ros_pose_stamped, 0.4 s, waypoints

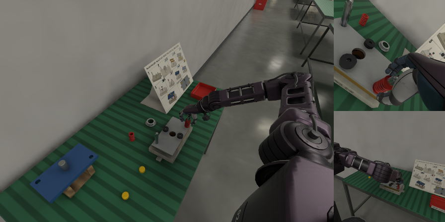R 351 -449 890, 1 0 -100, 100 -6 1, 41, tips 12 12 104, 20 66 105, 6 66 105, -9 33 56, -18 33 50. Base. Camera 231 115 1493, 28 -67 -69, -90 -43 5
pose: {position: {x: 0.3508, y: -0.4494, z: 0.8901}, orientation: {x: 0.727, y: 0.687, z: 0.004, w: 0.001}}
gripper: {position: 0.0410}
thumb: {thumb_x: 0.0124, thumb_y: 0.0122, thumb_z: 0.1042}
index: {index_x: 0.0200, index_y: 0.0656, index_z: 0.1048}
middle: {middle_x: 0.0057, middle_y: 0.0660, middle_z: 0.1051}
ring: {ring_x: -0.0085, ring_y: 0.0335, ring_z: 0.0555}
little: {little_x: -0.0181, little_y: 0.0329, little_z: 0.0500}
base: {forward: 0.0000, left: 0.0000, turn_left: 0.000}

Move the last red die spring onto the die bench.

pose: {position: {x: 0.3512, y: -0.4497, z: 0.8905}, orientation: {x: 0.727, y: 0.687, z: 0.004, w: 0.001}}
gripper: {position: 0.0179}
thumb: {thumb_x: 0.0123, thumb_y: 0.0228, thumb_z: 0.1043}
index: {index_x: 0.0200, index_y: 0.0560, index_z: 0.1049}
middle: {middle_x: 0.0057, middle_y: 0.0560, middle_z: 0.1052}
ring: {ring_x: -0.0086, ring_y: 0.0336, ring_z: 0.0550}
little: {little_x: -0.0175, little_y: 0.0328, little_z: 0.0494}
